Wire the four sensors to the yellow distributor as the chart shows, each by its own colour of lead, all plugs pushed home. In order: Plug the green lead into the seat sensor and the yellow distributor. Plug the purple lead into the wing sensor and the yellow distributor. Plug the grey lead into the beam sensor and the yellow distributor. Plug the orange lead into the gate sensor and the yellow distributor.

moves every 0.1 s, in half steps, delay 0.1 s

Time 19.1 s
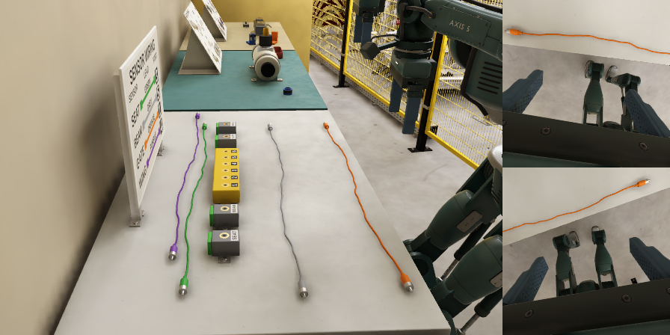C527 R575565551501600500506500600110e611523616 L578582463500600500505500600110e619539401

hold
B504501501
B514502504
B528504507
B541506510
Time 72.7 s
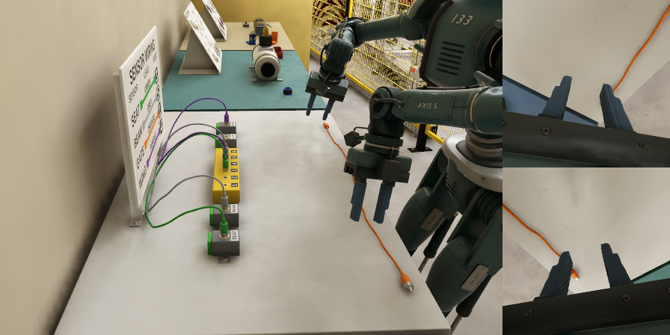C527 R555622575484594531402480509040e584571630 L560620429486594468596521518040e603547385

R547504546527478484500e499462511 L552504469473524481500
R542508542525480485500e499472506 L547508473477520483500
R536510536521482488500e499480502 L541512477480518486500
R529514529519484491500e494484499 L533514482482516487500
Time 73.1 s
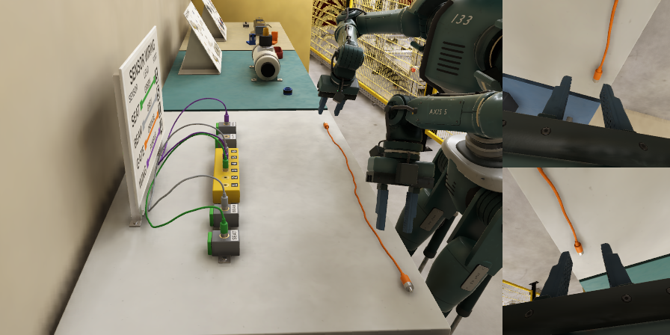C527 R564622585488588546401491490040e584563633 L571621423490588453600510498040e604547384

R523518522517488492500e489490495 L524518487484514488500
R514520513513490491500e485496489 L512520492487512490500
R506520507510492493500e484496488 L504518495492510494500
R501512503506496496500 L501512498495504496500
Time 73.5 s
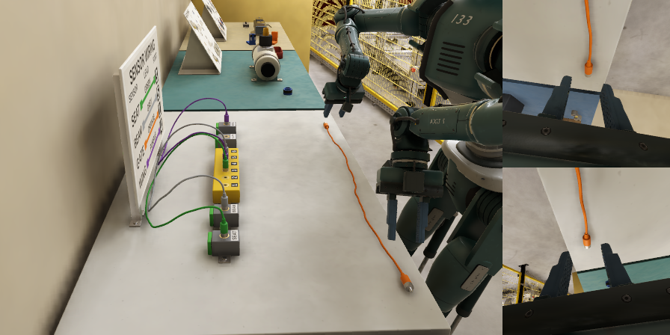C527 R569626589488583555402499481040e583561632 L575625420492583444599501487040e601549385

R500504500503498499500
L500500500500500500500
hold
hold
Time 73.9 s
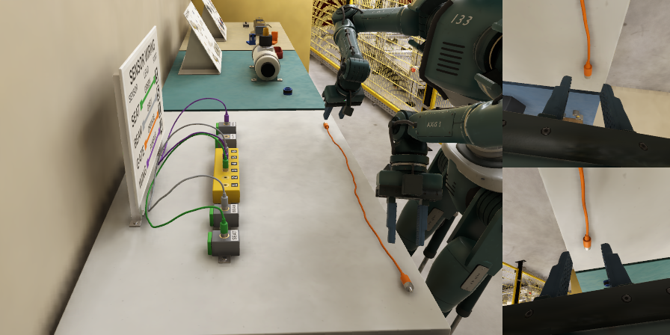C527 R569627589488582556402500479040e581561630 L575626420492582443599500486040e599549386

R498506510 L499506493
R496514522502500501495 L499514482496498500495
R493520534508500502500 L500520471491498500500
R491522540513498501500 L498524466488498503500
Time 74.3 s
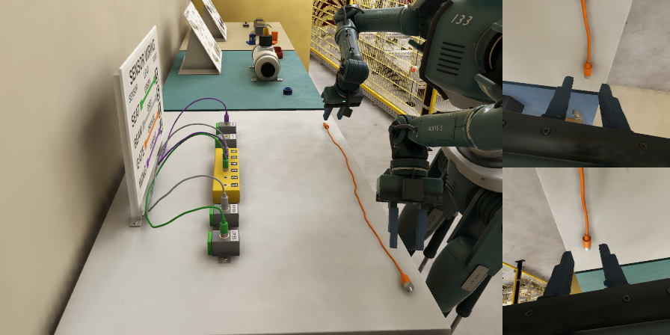C527 R568629592488581557402500479035e583561632 L575628418492581442599500487035e600550386

R491524540514496504500 L497528468486498502500e503526499
R491526538514498504500 L497530472487498500500e495524502
R495528531 L499530478491498500500e500522500
R497530521504500502500 L500528487e505520498
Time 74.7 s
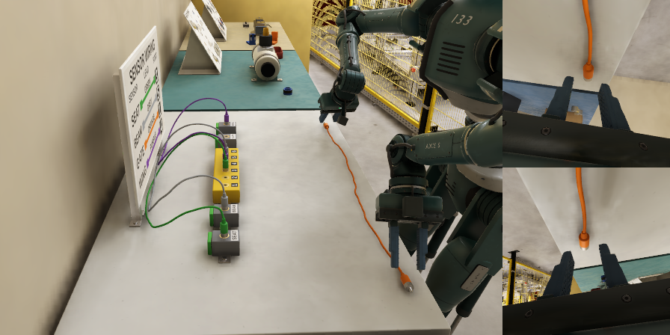C527 R566634601485575565403500478035e585562633 L574634411492575434599500488035e600554386

R499528511 L502524492
R498522504 L500520496
R497518501 L498516499
R500512500 L500512500
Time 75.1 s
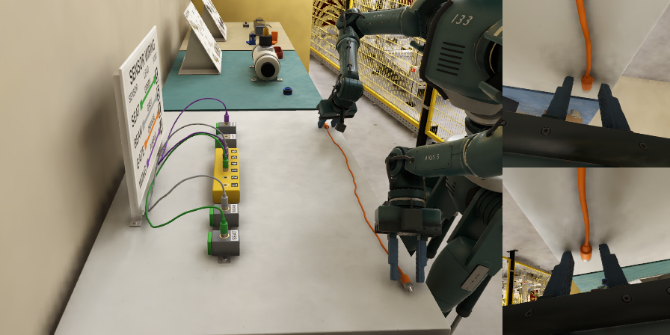C527 R566640603485574565403500478035e586564633 L574639409492574434599500488035e600557386

R500512500
L499504502
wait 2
R500508500
R500506500496500500465 L499504502502500501465
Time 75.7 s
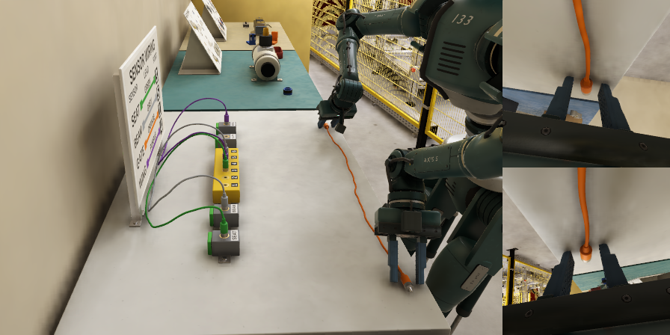C527 R566640603485574566403500478035e585565633 L574639409492574433599500488035e600558386

hold
hold
hold
hold
